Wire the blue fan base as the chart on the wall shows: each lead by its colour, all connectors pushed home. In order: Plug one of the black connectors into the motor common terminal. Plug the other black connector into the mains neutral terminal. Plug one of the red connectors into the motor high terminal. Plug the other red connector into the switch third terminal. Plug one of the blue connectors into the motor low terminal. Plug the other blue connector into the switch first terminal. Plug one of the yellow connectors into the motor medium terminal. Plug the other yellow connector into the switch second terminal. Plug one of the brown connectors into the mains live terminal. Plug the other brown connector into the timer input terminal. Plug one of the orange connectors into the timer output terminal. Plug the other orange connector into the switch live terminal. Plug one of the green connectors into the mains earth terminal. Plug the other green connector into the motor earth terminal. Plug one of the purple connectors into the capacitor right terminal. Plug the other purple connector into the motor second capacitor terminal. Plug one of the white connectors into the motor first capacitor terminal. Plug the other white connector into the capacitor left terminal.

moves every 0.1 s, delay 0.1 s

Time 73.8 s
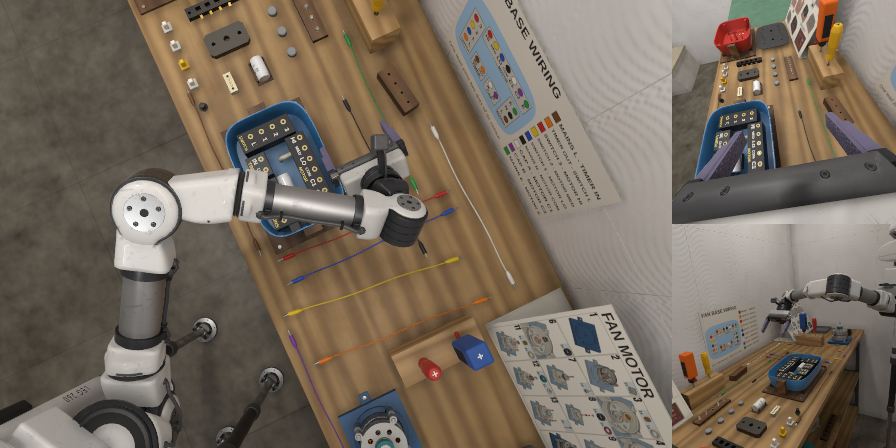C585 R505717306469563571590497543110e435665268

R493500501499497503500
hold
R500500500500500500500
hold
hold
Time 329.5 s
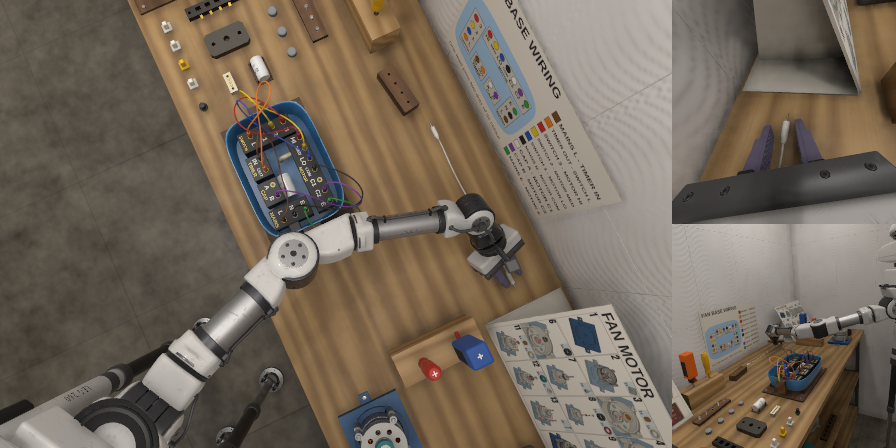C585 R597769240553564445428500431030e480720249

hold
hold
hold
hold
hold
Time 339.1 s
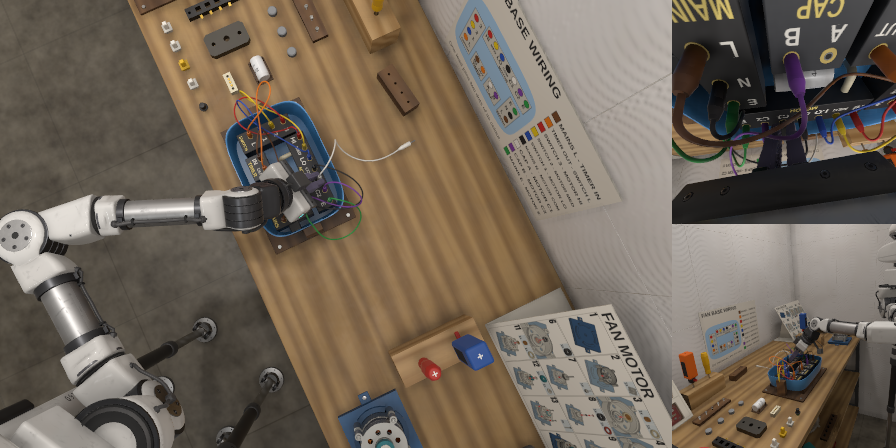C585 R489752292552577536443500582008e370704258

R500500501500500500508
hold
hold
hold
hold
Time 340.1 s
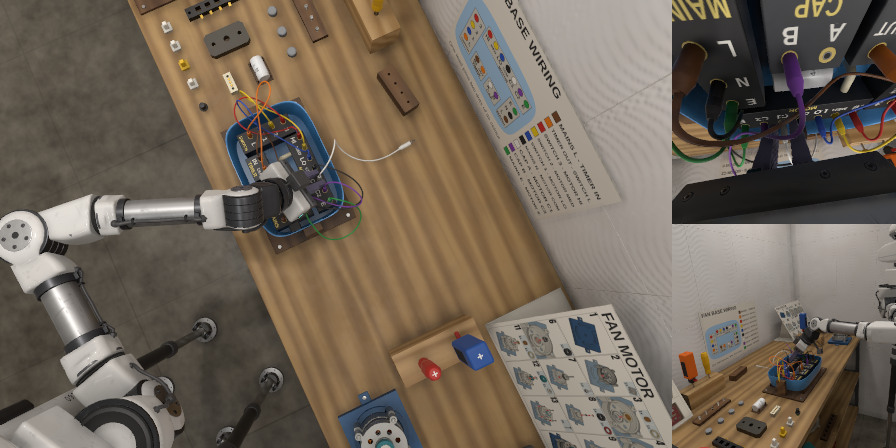C585 R489752293552577536443500582016e370704258

hold
hold
hold
hold
hold
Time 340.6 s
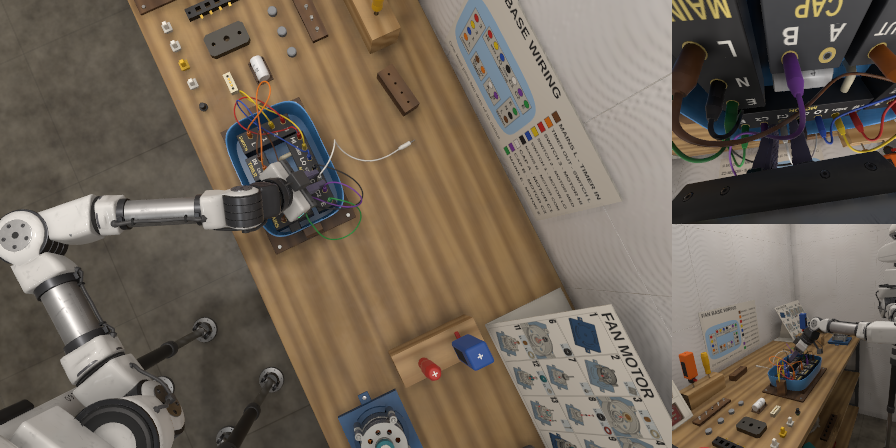C585 R489752293552577536443500582016e370704258

R497496498
R494491496
R492485495499504501500
R493483495498508503500
R496481497497513506500
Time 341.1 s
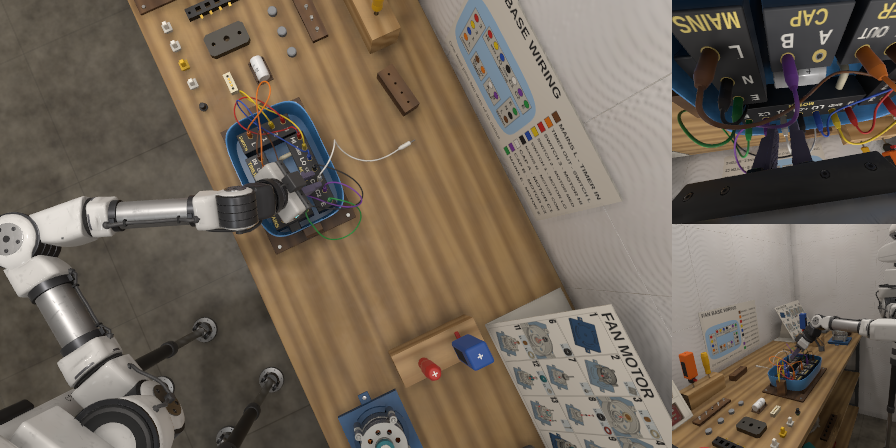C585 R487748291553578534446500584016e368702257

R499480498496516508514
R502479500496518508500
R503480501497518508500e514480508
R504480501498519508500
R505480501498519509500
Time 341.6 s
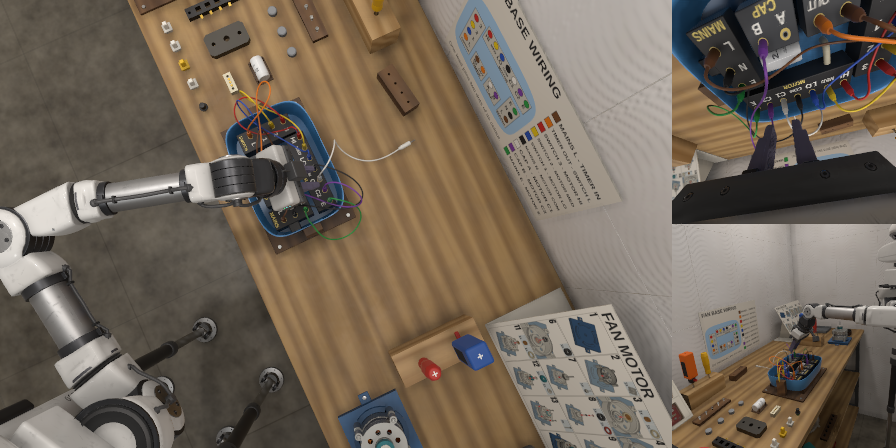C585 R486739290548586515471500596029e371691259

R506481502498519509500
R507482502499518509500
R507482503500518509500
R507481503501518509500e529484511
R508482504501518509500e530483510
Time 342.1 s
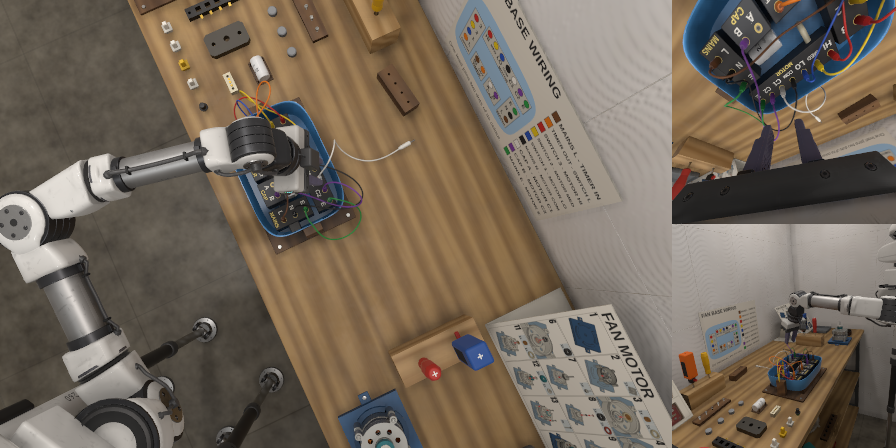C585 R489729292536593499503500600030e382685264

R509483504502518510500e531483509
R511485504502518509500e532485508
R512486505503518509500
R514490506504518509500
R516494507504518509500
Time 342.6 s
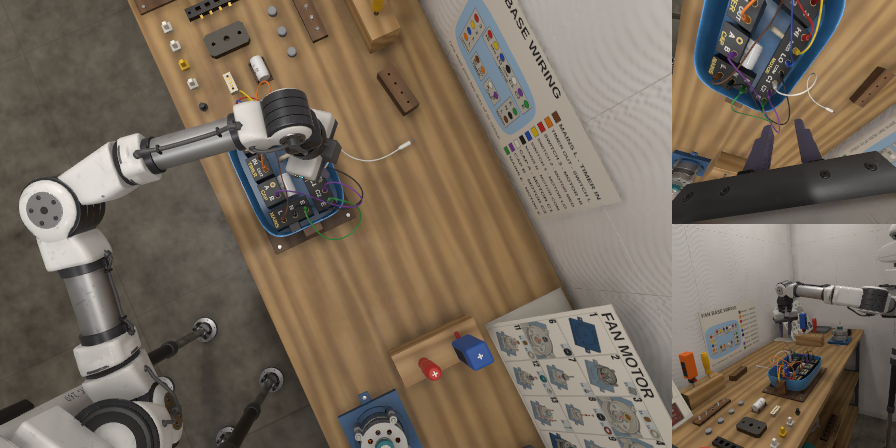C585 R494720294519598493534500594030e398677269

R518500508504518508500
R518504508505518508500
R516508507506518508500
R515511506507518507500e527497501
R514513506507518507500e524498500
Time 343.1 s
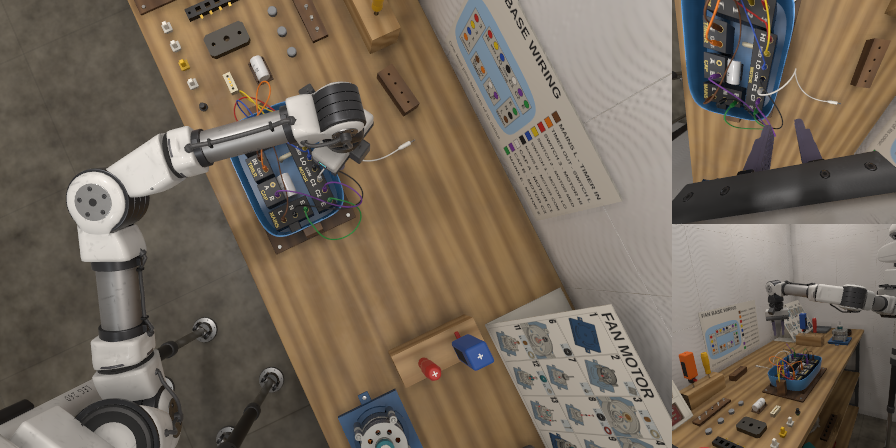C585 R504722298502600498564500576030e418675271

R514514507507518506500e523500500
R513515506507518506500e520502500
R513515506508518505500e517502500
R512515505508518505500e515502500
R513515505508519505500e514501499
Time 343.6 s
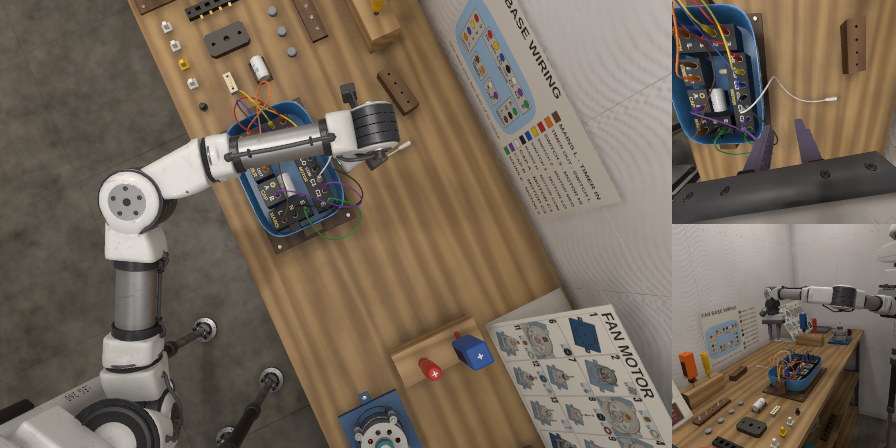C585 R510728301494599510583500555030e426675271

R513515506509519504500e512503500
R513515506509518503500e509503500
R513515506509518503500
R512515505509518502500
R512514505510518502500
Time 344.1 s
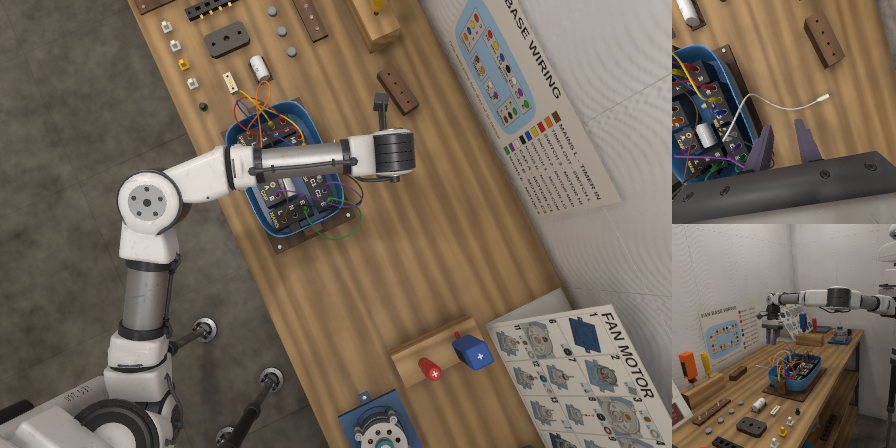C585 R516736304493596526597500526030e432676271

R512514506510518501500
R513514506510518500500
R513515506509518500500
R513514506509518499500e497503501
R513515506509518499500
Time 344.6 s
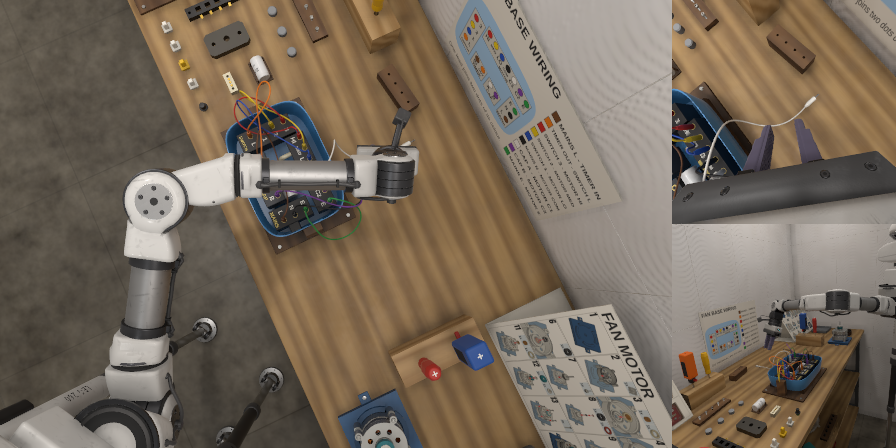C585 R522743307502591542600500494030e433679272

R512514506510518498500
R512515505509518498500
R512514506509519497500
R512514506509519496500
R512515506509518495500
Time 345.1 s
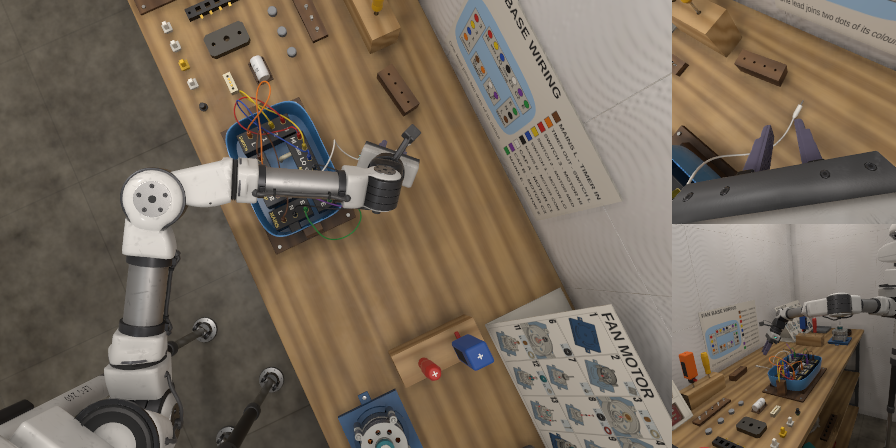C585 R529751310523582553592500460030e429684273

R512516506508518495500e489510502
R512516506508518495500
R510516506507517495500
R509516506506513496500
R509516505504509497500
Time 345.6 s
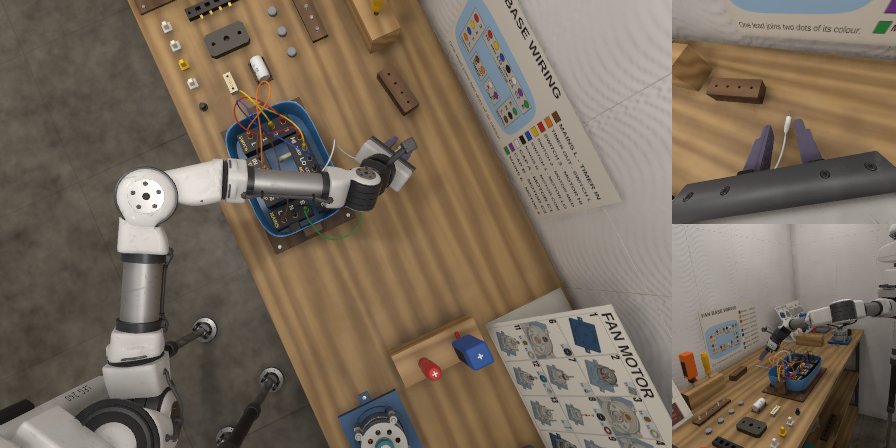C585 R535760313545572553576500435030e424690274

R507516504
R504513503
R502508502
hold
hold
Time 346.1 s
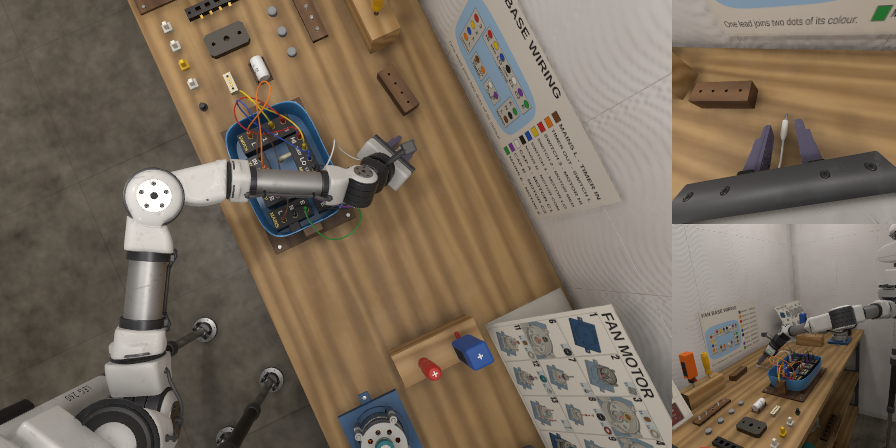C585 R537765315548571552574500433030e425695274

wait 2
R500500500500501500500
hold
R499500501500500500500
hold
R500500500
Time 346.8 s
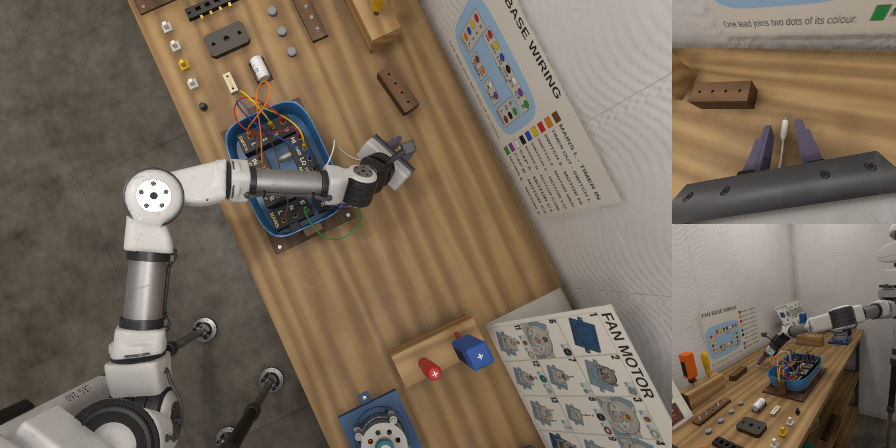C585 R537765315548571552574500432030e425695274

hold
R501503501
R501508505
R502512506
R502513505
R502510502
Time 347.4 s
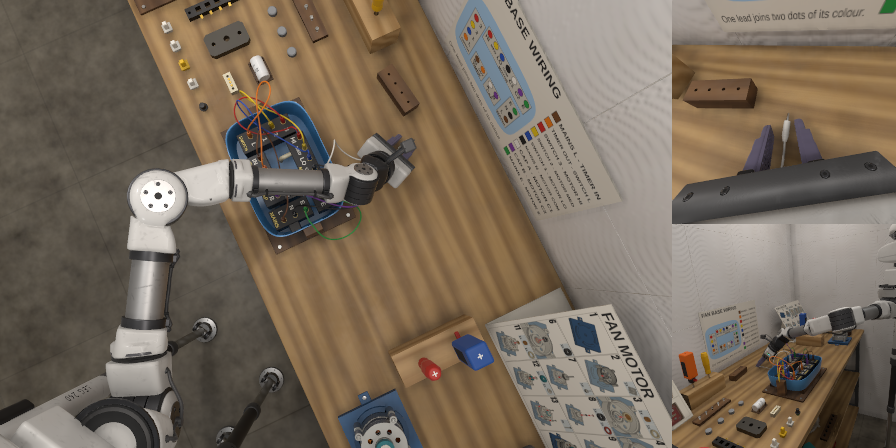C585 R538768316548571552574500432030e426696274

R501507502
R501504501
hold
hold
R501503501499500500470
hold
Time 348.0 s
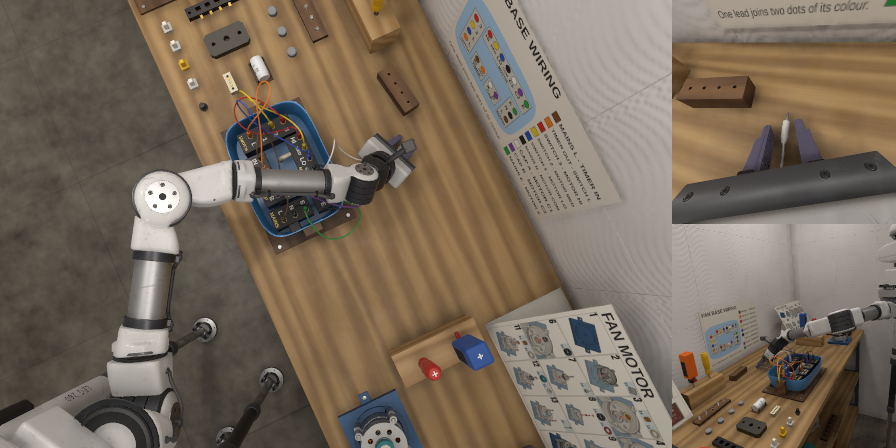C585 R538770317548571552574500432030e427698274

hold
hold
hold
R501503499
hold
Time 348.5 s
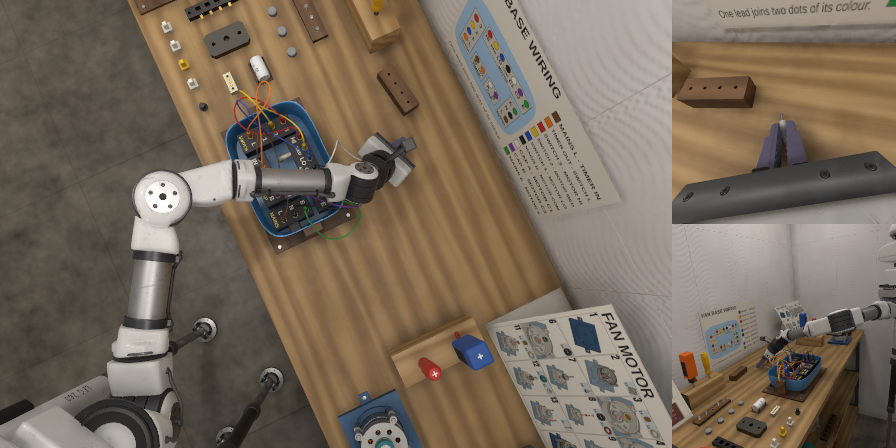C585 R538770317548571552574500433008e427698274

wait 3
R501495499
R501485499499499500500
R500474501498496502500
R499470501496492504500
R500469501493488505500
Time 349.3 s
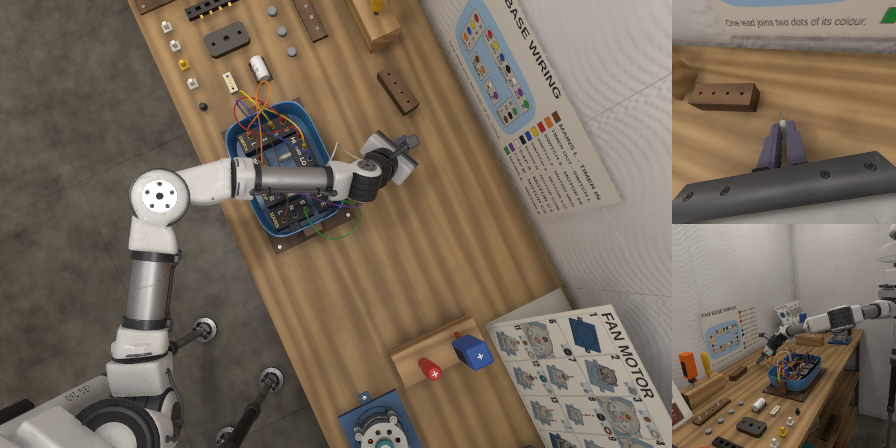C585 R538763317545572552576500435008e427695274

R501470500491485506500e521475496
R499470500490483507500
R497470498490483506500
R493472497489483505500
R491472496489484505500
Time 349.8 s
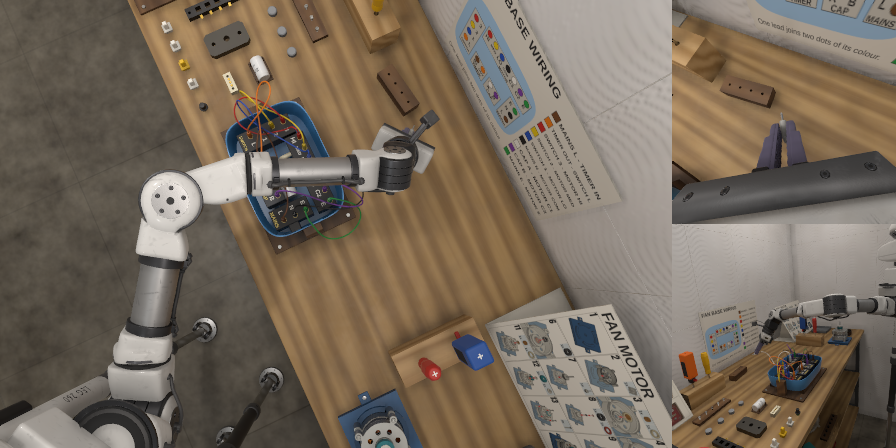C585 R537748317524584549591499458008e436684272

R487474495489484504500
R483477494489483504500e505486496
R479480493488483503500e499486497
R477483492488483502500
R474487492488483502500
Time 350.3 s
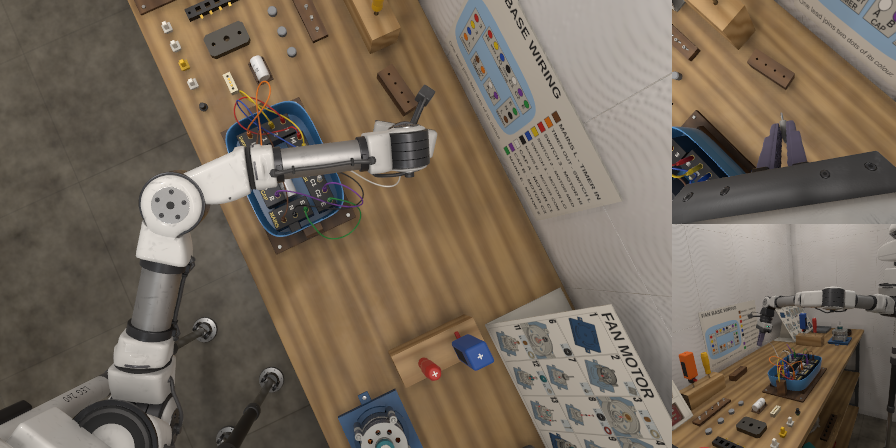C585 R529736314506593536599500485008e440677270

R473490491488483501500
R472492491488484500500
R472493491488484499500
R472493491488483499500e481498502
R473494490488483498500e478496501
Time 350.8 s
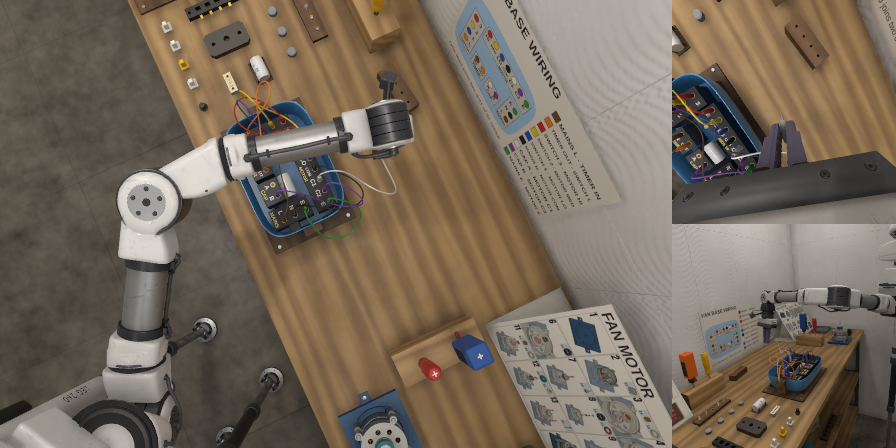C585 R516731309498599517599499514008e433675271

R473493490488483497500
R472493491488484497500
R472493491488484496500
R472493491488484495500
R472493490489483495500
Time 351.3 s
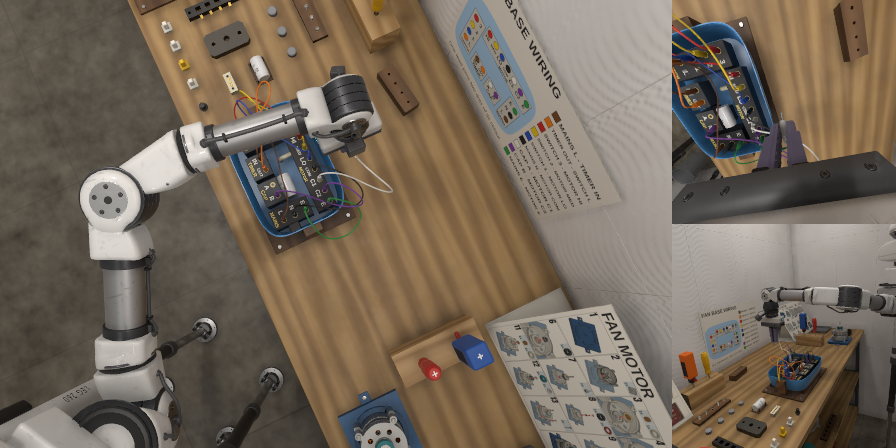C585 R500728304503600494589499545008e416676272

R472492491489483494500e465502497
R473493491490483494500
R472493491490483493500
R472493490491484492500
R472492491491484491500
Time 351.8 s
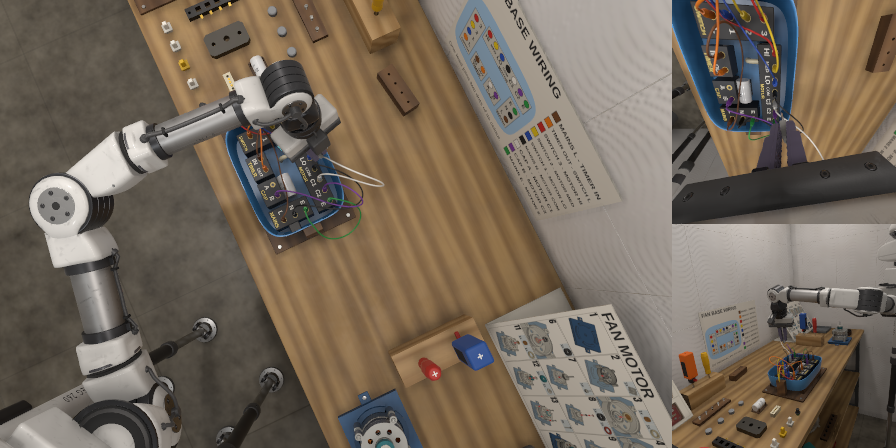C585 R486724299519596481572500569008e396678269

R472493491492484491500e457507486
R472494491492483491500
R472496491492483491500
R472500491493484490500
R473507491494484490500e456520475
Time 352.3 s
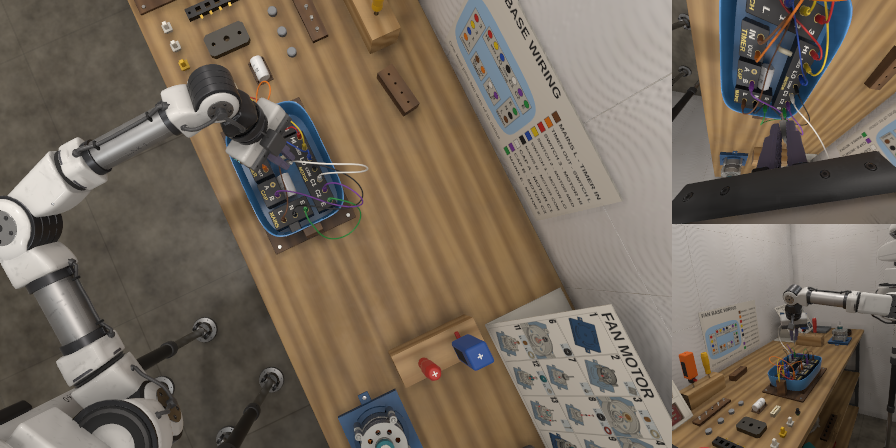C585 R472722294540589478549500587008e374684260

R475513492495483489500e456522471
R480520493495483489500
R486525496496484489500
R492528498496484489500
R496530499497484489500e479532476
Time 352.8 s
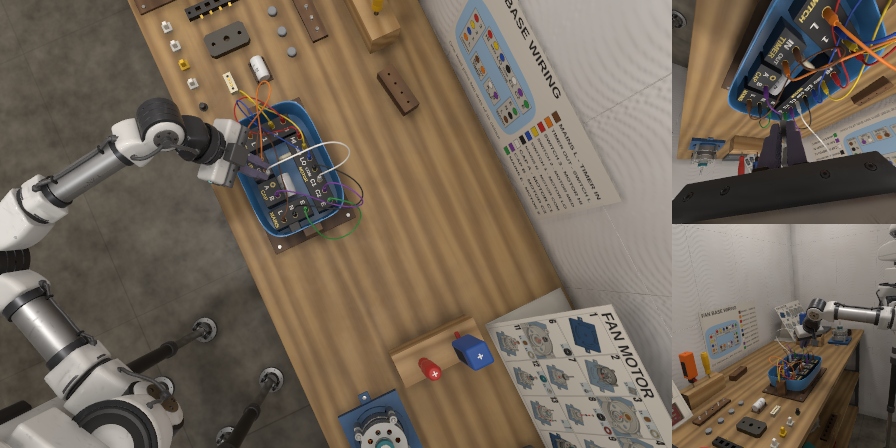C585 R464732291561578486522500597008e356699247

R498530499498487491500e483525479
R499530500499491494500
R500525500
R500518500
R500509500
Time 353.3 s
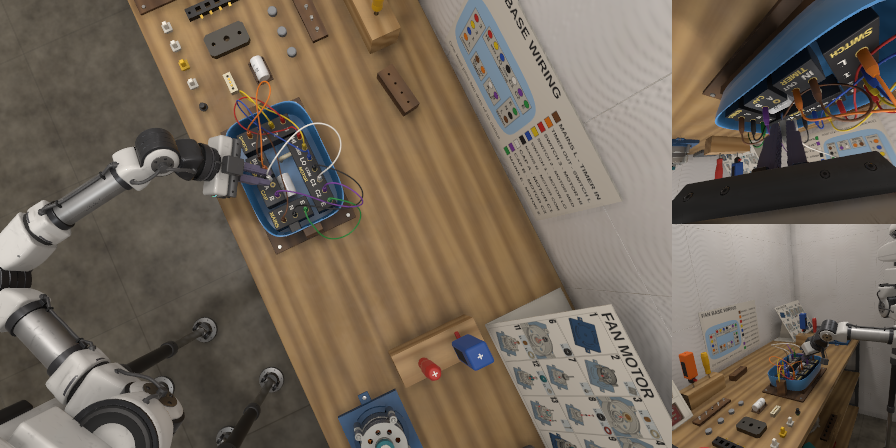C585 R464744291570571493509501600008e351708240

R500504500
hold
R500500500
hold
hold
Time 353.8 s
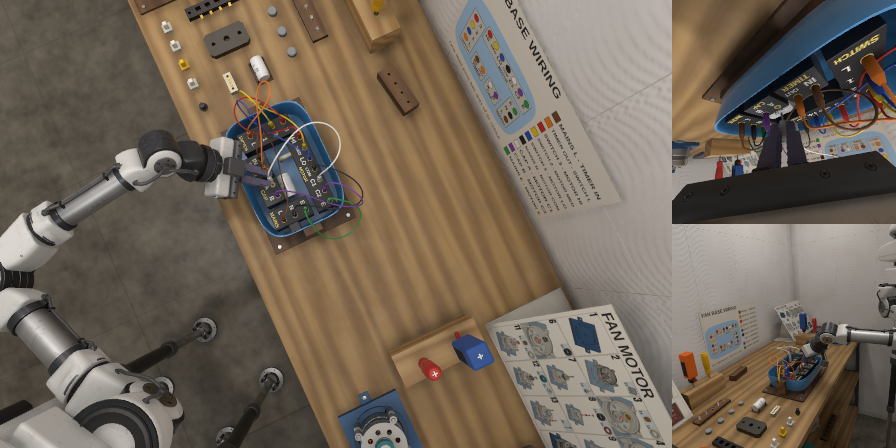C585 R464746291570571493509501600008e352709240

hold
R500502498
R501505496
R501506496
R501507498
R500508500
R500508500
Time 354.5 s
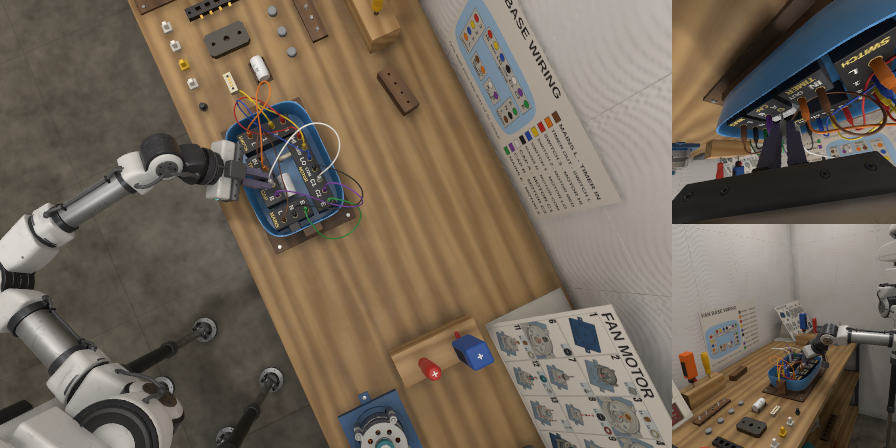C585 R464748289570571493509500600008e351711239

R500505500
hold
hold
R500508500
R500514500500500500500e499503498
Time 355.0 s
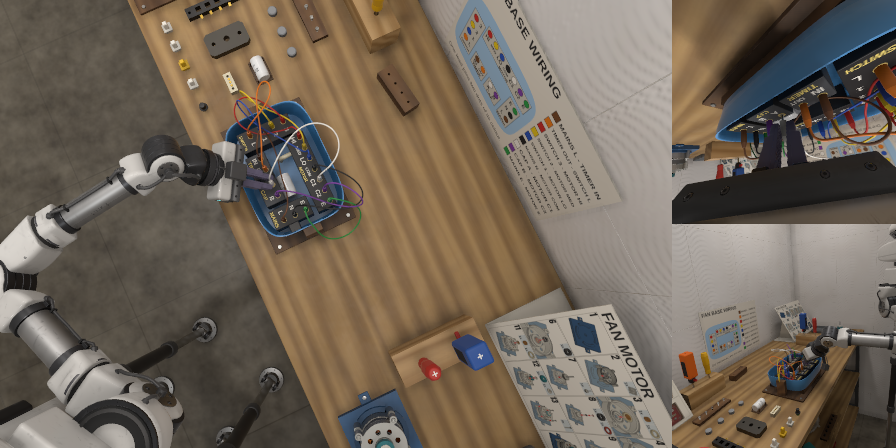C585 R464750289570571493509500600008e351712239

R500517500
R500518500
R500516500
R500513500
R500506500
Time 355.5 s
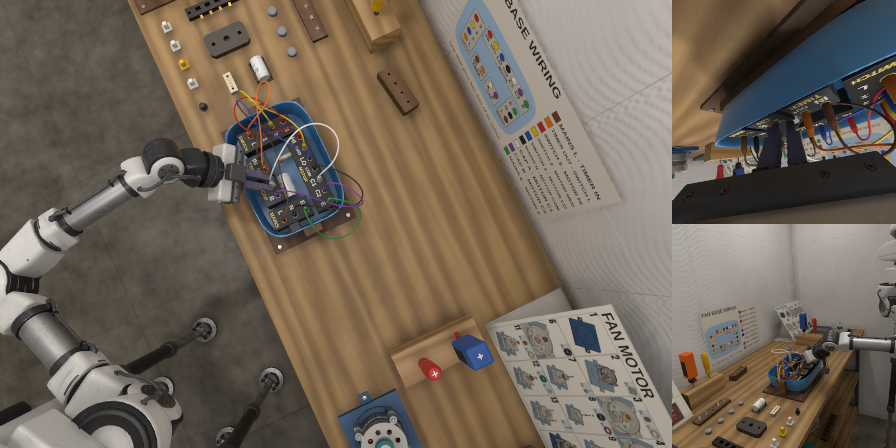C585 R464752289573568494509500600008e351715238

R500500500
R500498500
hold
hold
R500499500500500500510
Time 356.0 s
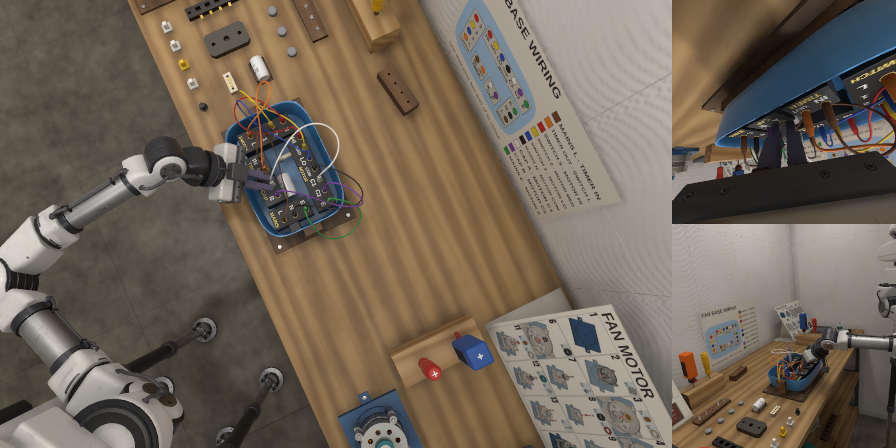C585 R464752289570571493509500600008e352713239

R500500500500500500508
hold
hold
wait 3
R495496501
R490489501
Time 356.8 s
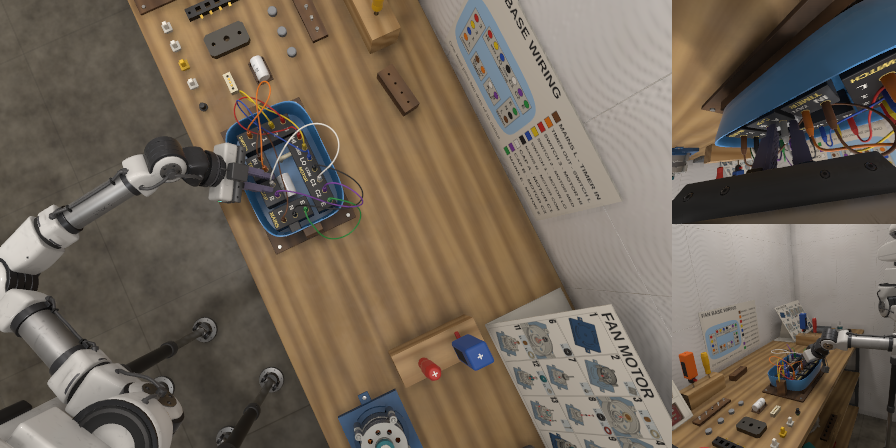C585 R464752289570571493509500600016e351713239

R483476502e491490491
R480465502e490483491
R482454502e491478493
R488448501500500501540e495472498
R494444500501500506540e501458506
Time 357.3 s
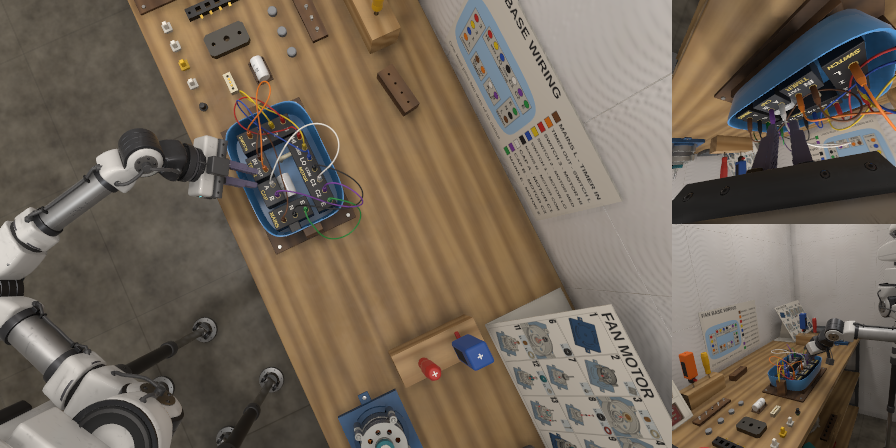C585 R456739290570571494509500600016e348707236

R496443498501500512540e507444510
R491445495501500516540e509440507
R482448491502500518540e508439498
R471458486502500519540e503447488
R463468482502500519540e499455480
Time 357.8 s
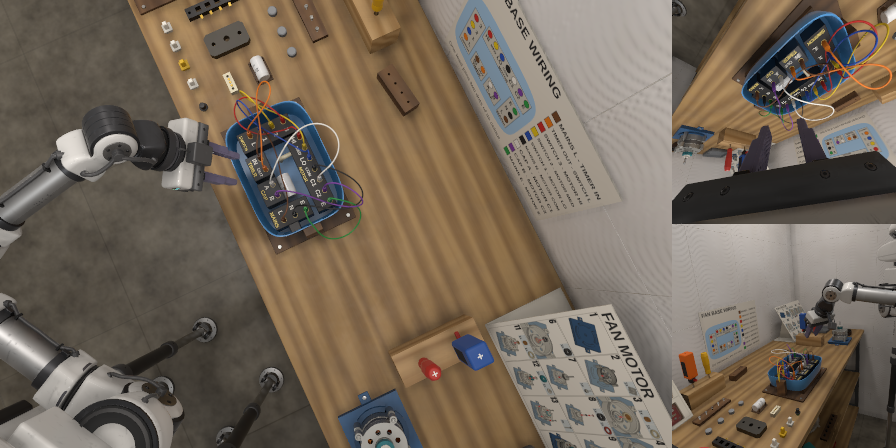C585 R451712288554584495508500600043e350681237

R461479482501500516540e495468476
R465487484501501512540e493479477
R474494488500501507540
R483496492500500503534
R492499496
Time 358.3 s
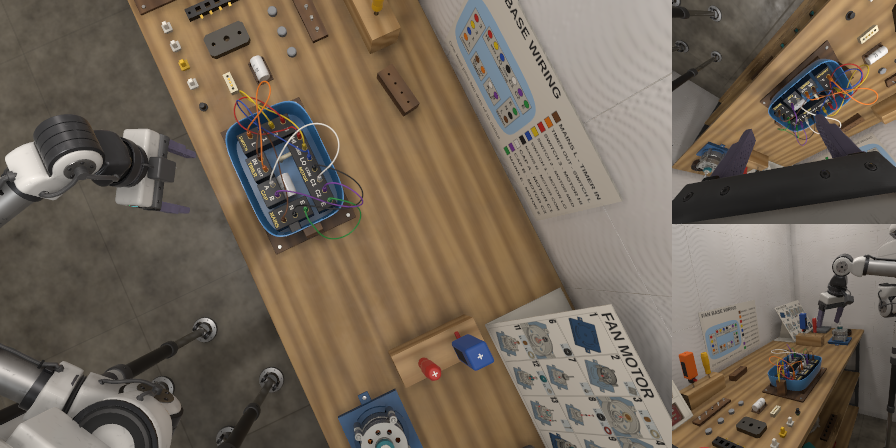C585 R434702280532595498509500600091e348666227

hold
hold
R500500501
hold
hold
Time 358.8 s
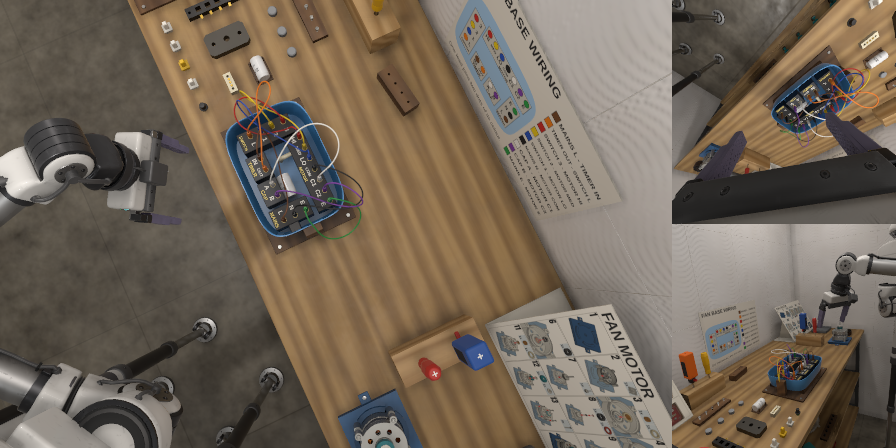C585 R432701279531595498508500600110e347667225

hold
hold
hold
hold
hold
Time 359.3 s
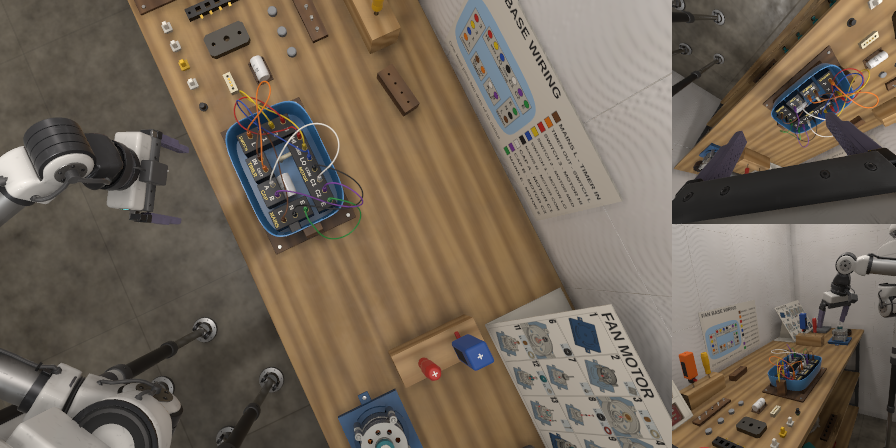C585 R432701279531595498508500600110e347667225

hold
hold
hold
hold
hold
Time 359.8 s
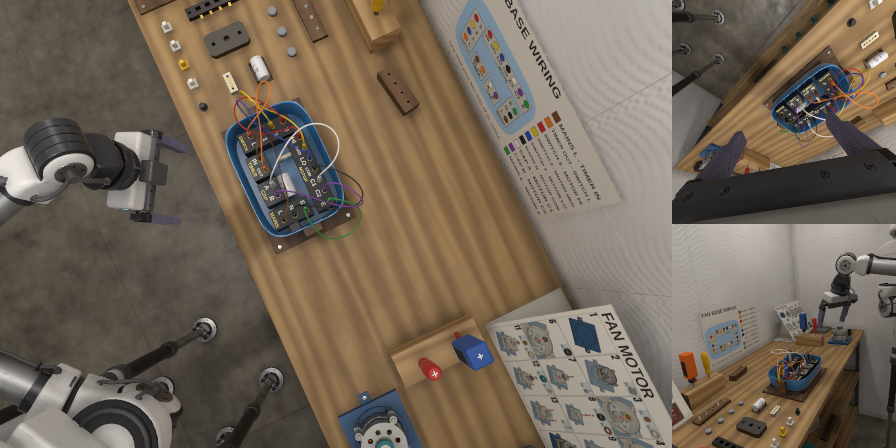C585 R432701279531595498508500600110e347666225

done
